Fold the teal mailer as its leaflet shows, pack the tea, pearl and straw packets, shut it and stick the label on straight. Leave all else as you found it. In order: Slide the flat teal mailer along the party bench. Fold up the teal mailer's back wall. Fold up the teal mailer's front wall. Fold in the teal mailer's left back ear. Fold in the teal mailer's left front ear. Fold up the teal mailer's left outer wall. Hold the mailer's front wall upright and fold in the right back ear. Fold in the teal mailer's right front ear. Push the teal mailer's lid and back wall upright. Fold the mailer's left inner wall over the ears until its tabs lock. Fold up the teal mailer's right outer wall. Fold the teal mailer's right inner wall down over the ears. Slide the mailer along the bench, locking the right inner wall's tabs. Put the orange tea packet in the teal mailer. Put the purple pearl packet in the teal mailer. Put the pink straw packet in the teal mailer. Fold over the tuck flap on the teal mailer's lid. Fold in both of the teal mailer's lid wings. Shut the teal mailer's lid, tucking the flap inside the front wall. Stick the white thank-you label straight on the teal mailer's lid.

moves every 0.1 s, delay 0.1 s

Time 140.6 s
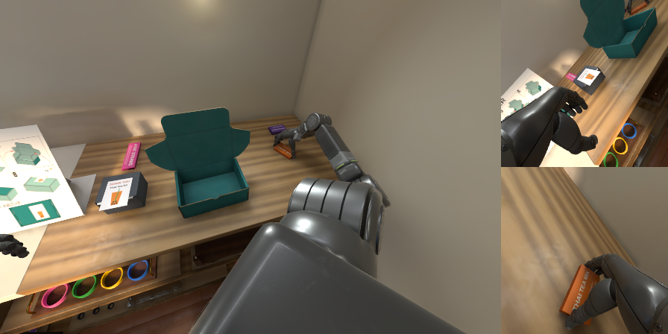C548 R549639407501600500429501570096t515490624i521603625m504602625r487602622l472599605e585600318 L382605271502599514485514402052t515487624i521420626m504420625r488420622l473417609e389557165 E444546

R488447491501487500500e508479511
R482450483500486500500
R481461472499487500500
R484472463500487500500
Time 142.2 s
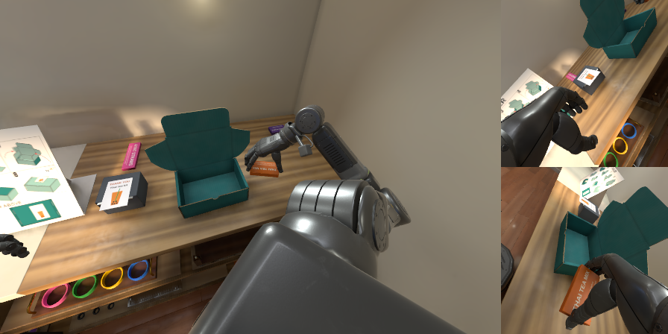C548 R516612351501600501400501506096t515490624i521603625m504602625r487602622l472598605e591600309 L382605271501599514485514402052t515487624i521420626m504420625r488420622l473417609e389557165 E444546

R444502496500487501500
R443502496499487501500
R443501496500487501500
R446501495500487501500e474455550
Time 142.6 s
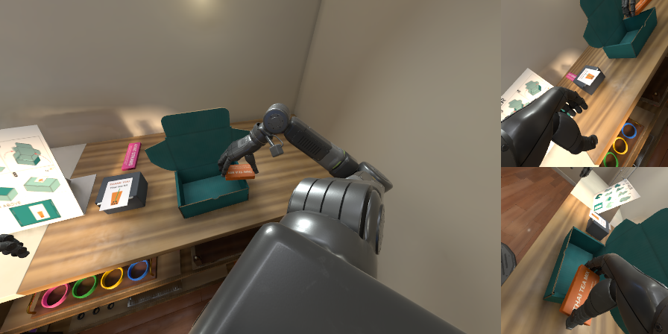C548 R494613348501600500401501487096t515490624i521603625m504602625r487602622l472598605e584592327 L382605271502599514485514402052t515487624i521420626m504420625r488420622l473417609e389557165 E444546

R454504496500489501500e476453542
R465507498500492501500e477469529
R473512499500495502500e478500514
R484525500500497502500e485518502
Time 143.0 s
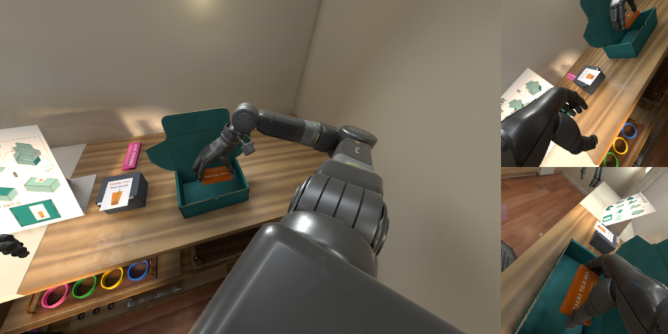C548 R476615346501600500404501471096t515490624i521603625m504602625r487602622l472598605e574576344 L382605271502599514485514402052t515487624i521420626m504420625r488420622l473417609e389557165 E444546

R493536500
R499541500
R500537499
R500530499501500500500
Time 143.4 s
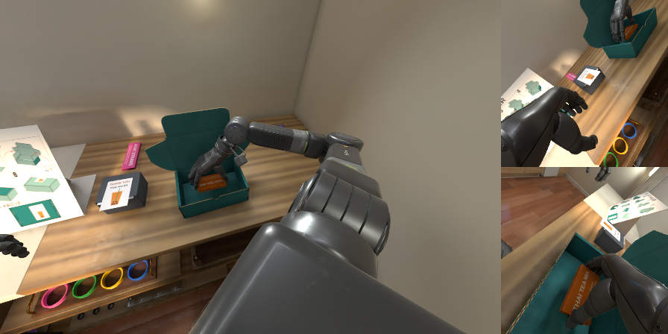C548 R472628346500600500405500468096t515490624i521603625m504602625r487602622l472598605e570583343 L382605271502599514485514402052t515487624i521420626m504420625r488420622l473417609e389557165 E444546

R501522499
R500511500
hold
hold
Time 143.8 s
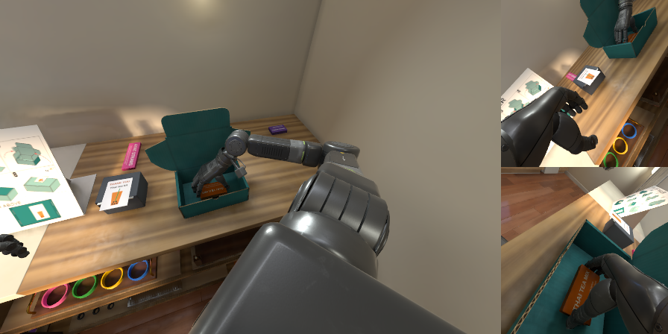C548 R472638346500600500405500468096t515490624i521603625m504602625r487602622l472598605e570588341 L382605271502599514485514402052t515487624i521420626m504420625r488420622l473417609e389557165 E444546

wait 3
R500499500
hold
hold
Rt499511503i500497501r501498500
Rt500505501i500499500m500498500r500499500
Rt500499500i500501500m500501500r500501500
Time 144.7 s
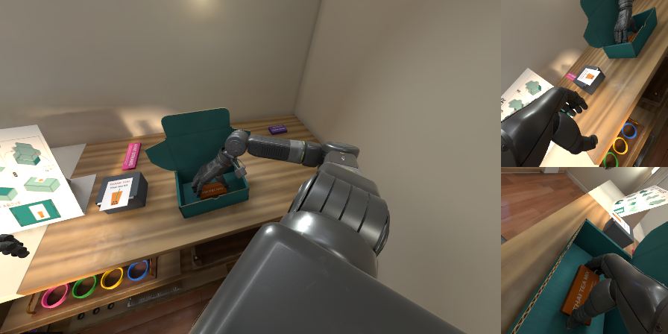C548 R472638346500600500405500468096t515490624i521603625m504602625r487602622l472598605e569588341 L382605271502599514485514402052t515487624i521420626m504420625r488420622l473417609e389557165 E444546

Rl500501499
Rt500499500i500501500m500502500r500502500l500502499
Rt500499500i500501500m500502500r500502500l500504498
Rt500497499i500503499m500504500r500504500l500505497
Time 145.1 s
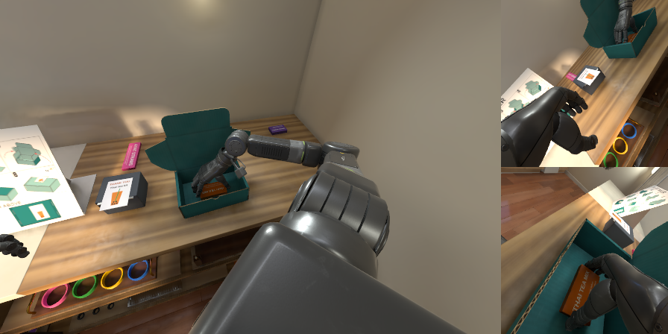C548 R472638346500600500405500468096t515488623i521605624m504604625r487604622l472600604e569588341 L382605271502599514485514402052t515487624i521420626m504420625r488420622l473417609e389557165 E444546

Rt500495497i500507496m500506498r500506498l500507495
Rt500497498i500505497l500507496
Ri500503498
Ri500502499l500501500
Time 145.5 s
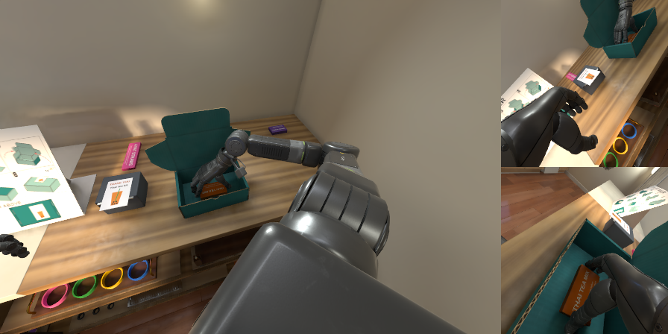C548 R472638346500600500405500468096t515483621i521607623m504610623r487610620l472609599e569588341 L382605271502599514485514402052t515487624i521420626m504420625r488420622l473417609e389557165 E444546

Rl500498501
Rl500499501
hold
hold
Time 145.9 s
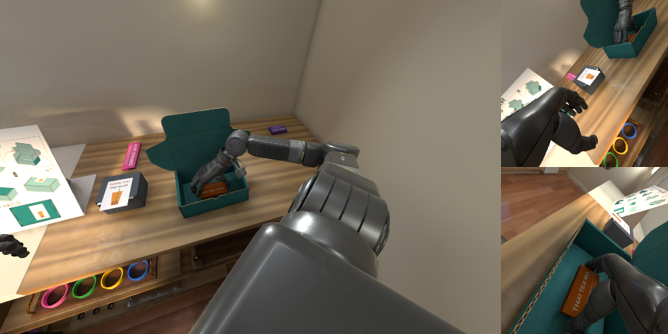C548 R472638346500600500405500468096t515484621i521607624m504610623r487610620l472608600e569588341 L382605271502599514485514402052t515487624i521420626m504420625r488420622l473417609e389557165 E444546

R501483498501504500500
R501460497502510499500
R502444495503514499500
R502441492502515499500
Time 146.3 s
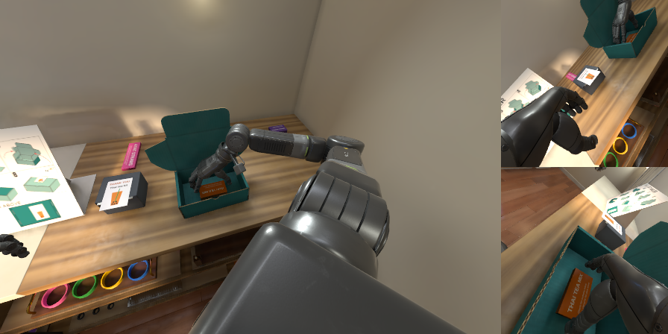C548 R472628346501600502403501477096t515484621i521607624m504610623r487610620l472608600e571584342 L382605271502599514485514402052t515487624i521420626m504420625r488420622l473417609e389557165 E444546

R509458493502512499500e510480501
R519478498501509499500e515504489
R527493502501508499500e519527477
R531497504501508499500e517538471
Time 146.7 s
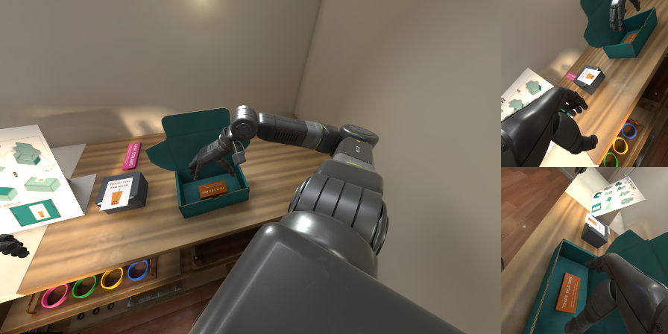C548 R478614345502600504400503493096t515484621i521607624m504610623r487610620l472608600e576575343 L382605271502599514485514402052t515487624i521420626m504420625r488420622l473417609e389557165 E444546

R539496505502510499500e519540462
R549497506502512498500e523537454
R556497507503514498500
R559498507503515498500
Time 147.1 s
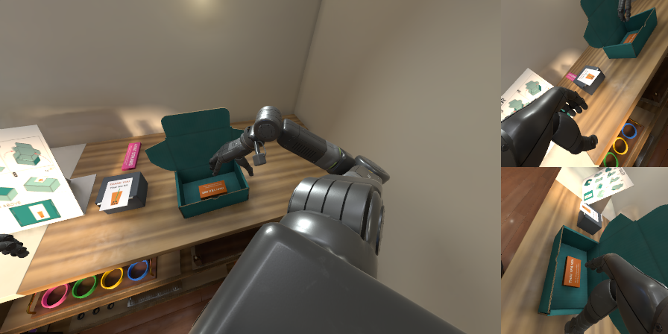C548 R494613347504600506400503508096t515484621i521607624m504610623r487610620l472608600e584591328 L382605271502599514485514402052t515487624i521420626m504420625r488420622l473417609e389557165 E444546

R559498507503515497500
R557498509502514497500
R549499520502514498500
R539500533502514498500
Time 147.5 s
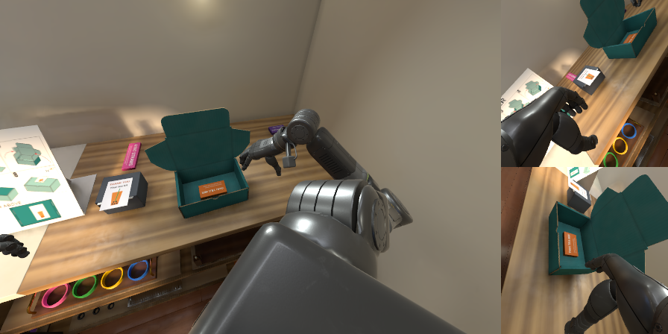C548 R518612351508599509404505529096t515484621i521607624m504610623r487610620l472608600e592600307 L382605271502599514485514402052t515487624i521420626m504420625r488420622l473417609e389557165 E444546

R531500545503514498500
R528500551503515498500
R527500552503515498500
R526500551503514498500
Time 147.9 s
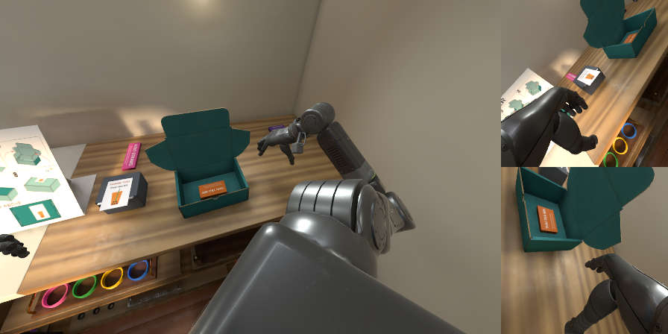C548 R531612369512599510412505548096t515484621i521607624m504610623r487610620l472608600e593600304 L382605271502599514485514402052t515487624i521420626m504420625r488420622l473417609e389557165 E444546

R520501552503514498500
R513502555503515499500
R506504557503515498500
R502505558503514498500
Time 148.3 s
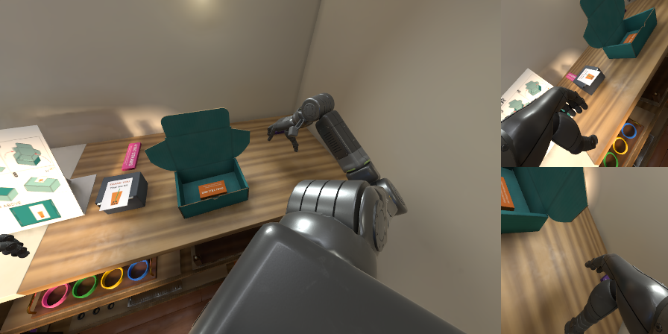C548 R539613391516598510424505565096t515484621i521607624m504610623r487610620l472608600e591597313 L382605271502599514485514402052t515487624i521420626m504420625r488420622l473417609e389557165 E444546

R500506558504514498500
R500506557504514499500
R501506557504515499500e486476533
R501506557503514499500
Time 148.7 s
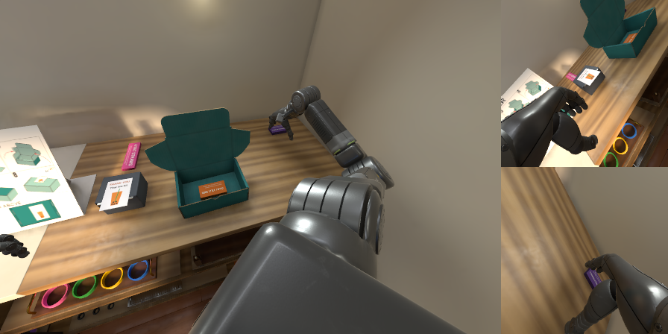C548 R540615414520597510439504579096t515484621i521607624m504610623r487610620l472608600e585590326 L382605271502599514485514402052t515487624i521420626m504420625r488420622l473417609e389557165 E444546

R500505554503513498500
R499504549503512499500
R500503542504511499500
R501503533503509499500
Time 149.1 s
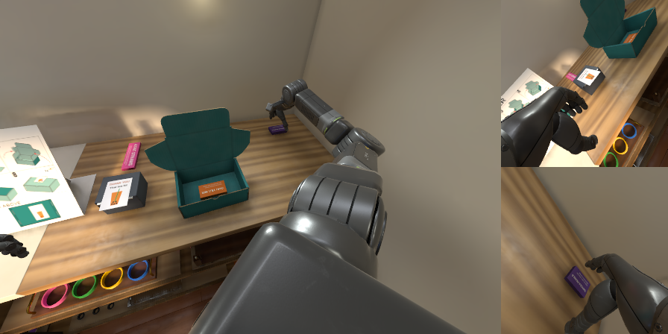C548 R541618435524597509454503589096t515484621i521607624m504610623r487610620l472608600e578577340 L382605271502599514485514402052t515487624i521420626m504420625r488420622l473417609e389557165 E444546

R502502526503507499500
R502501523502506500500
R502501522502506500500
R499500518
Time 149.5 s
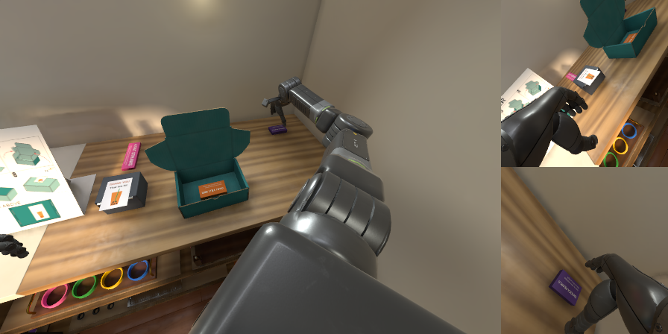C548 R542619446526596509464501593096t515484621i521607624m504610623r487610620l472608600e570571347 L382605271502599514485514402052t515487624i521420626m504420625r488420622l473417609e389557165 E444546

R498500509501502499500
R499499502
hold
hold
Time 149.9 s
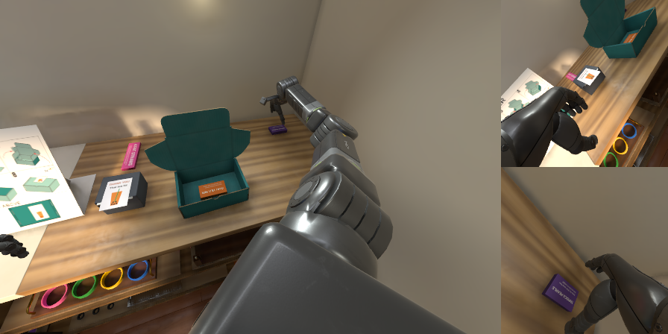C548 R542619450527596509467501594096t515484621i521607624m504610623r487610620l472608600e563574349 L382605271502599514485514402052t515487624i521420626m504420625r488420622l473417609e389557164 E444546

hold
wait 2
R500497498
hold
R500498498
